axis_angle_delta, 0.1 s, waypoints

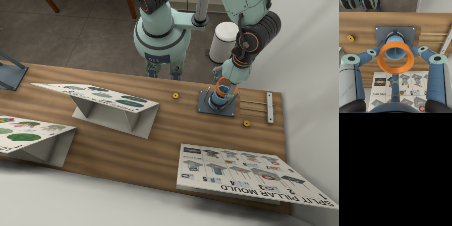R 294 348 182, 0 0 -100, 50 87 0, 76, tips 0 -46 146, 41 22 147, -40 23 146. Base. Camera 628 203 731, -32 -11 -94, -16 99 -6

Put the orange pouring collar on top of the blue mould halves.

position: 0.1 -0.1 -2.3; rotation: 0.50 0.22 -0.84 0.1; gripper: 6.2; thumb: 0.0 1.0 -0.2; index: -1.3 -0.8 -0.2; middle: 1.3 -0.7 -0.2
base: 0.0 0.0 0.0
